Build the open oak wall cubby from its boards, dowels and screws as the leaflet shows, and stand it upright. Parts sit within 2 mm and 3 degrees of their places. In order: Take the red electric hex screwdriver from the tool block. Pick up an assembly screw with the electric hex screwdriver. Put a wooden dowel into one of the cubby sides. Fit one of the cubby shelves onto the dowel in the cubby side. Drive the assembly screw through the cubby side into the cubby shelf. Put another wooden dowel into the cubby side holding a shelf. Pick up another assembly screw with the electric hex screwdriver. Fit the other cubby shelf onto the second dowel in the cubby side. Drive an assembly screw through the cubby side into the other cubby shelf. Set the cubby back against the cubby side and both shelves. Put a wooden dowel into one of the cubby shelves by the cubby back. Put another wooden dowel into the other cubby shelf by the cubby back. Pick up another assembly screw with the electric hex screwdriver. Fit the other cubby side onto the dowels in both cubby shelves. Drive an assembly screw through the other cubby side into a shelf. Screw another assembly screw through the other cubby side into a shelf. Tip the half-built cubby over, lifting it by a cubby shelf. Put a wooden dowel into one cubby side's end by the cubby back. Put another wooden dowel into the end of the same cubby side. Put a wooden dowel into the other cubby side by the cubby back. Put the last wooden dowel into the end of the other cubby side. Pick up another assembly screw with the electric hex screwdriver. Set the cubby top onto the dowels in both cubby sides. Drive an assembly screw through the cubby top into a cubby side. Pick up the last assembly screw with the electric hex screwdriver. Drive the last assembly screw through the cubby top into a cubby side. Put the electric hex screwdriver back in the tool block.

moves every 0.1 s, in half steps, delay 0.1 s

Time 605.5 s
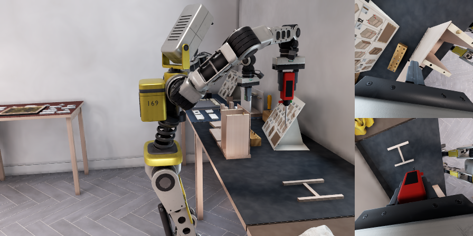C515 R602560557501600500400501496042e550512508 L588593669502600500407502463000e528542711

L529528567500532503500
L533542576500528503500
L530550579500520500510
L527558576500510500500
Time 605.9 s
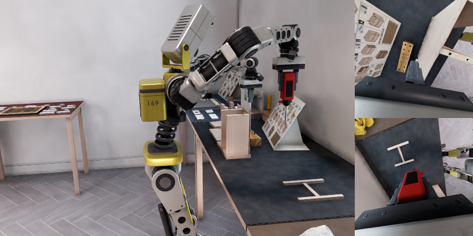C515 R602560557501600500400501496042e550512508 L594599683500600500401500483000e528546712

L524566573500504500512e502522501
L522572566e507524498
L519576561e508528497
L514582554
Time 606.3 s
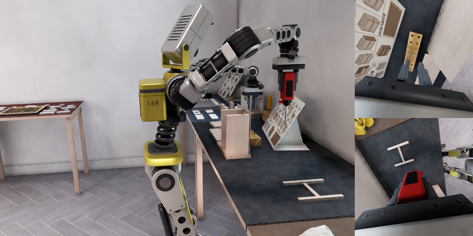C515 R602560557501600500400501496042e550512508 L600614699499600499401499488022e529552712

L511586549
L506586539
L502580531
L501562520501500498500
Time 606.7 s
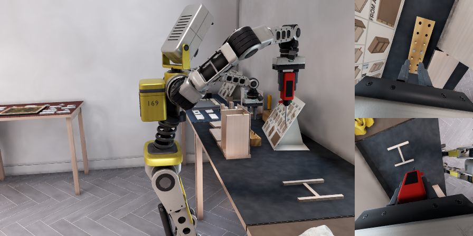C515 R602560557501600500400501496042e550512507 L602633710499600500401499488022e532560710

L501542511
L500520506
hold
hold
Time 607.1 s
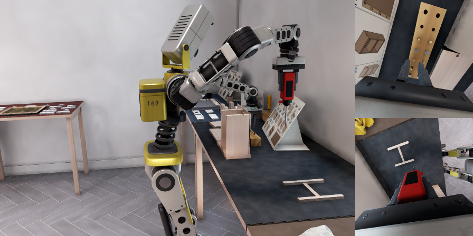C515 R602560557501600500400501496042e550512508 L602643713500600500401500488022e534565709

hold
hold
L500514500
L500528500
L498532499
